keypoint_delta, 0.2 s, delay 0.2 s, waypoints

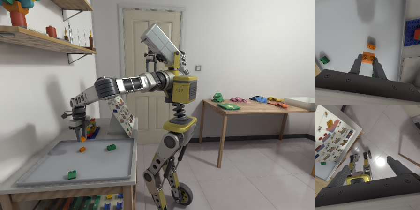R -52 37 1388, 0 100 0, 54 0 84, 110. L -426 405 791, 0 100 0, 27 0 96, 31. Base. Camera 503, 0 25 97, 100 -1 0

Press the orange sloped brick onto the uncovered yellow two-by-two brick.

R500500500 L493485527484501492512501508 B500500500
